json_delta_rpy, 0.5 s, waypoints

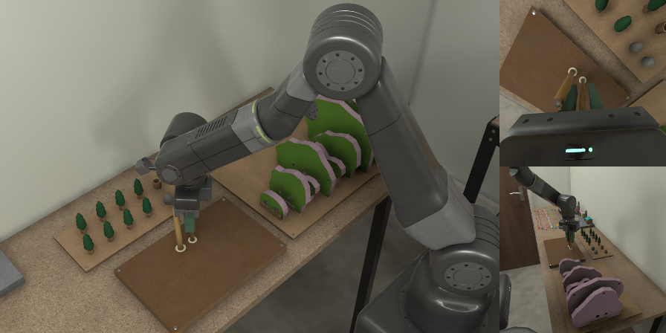R 523 239 71, 3 3 -100, 72 -69 0, 21. Base. Camera -143 697 972, 53 -50 -68, -69 -72 -1

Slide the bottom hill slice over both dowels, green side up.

{"arm": {"position": {"x": 0.2, "y": -14.1, "z": 117.6}, "rotation": {"roll": 0.2, "pitch": -0.2, "yaw": -1.5}, "grip": 0.26}, "base": {"forward": 0.0, "left": 0.1, "turn_left": 0.0}}
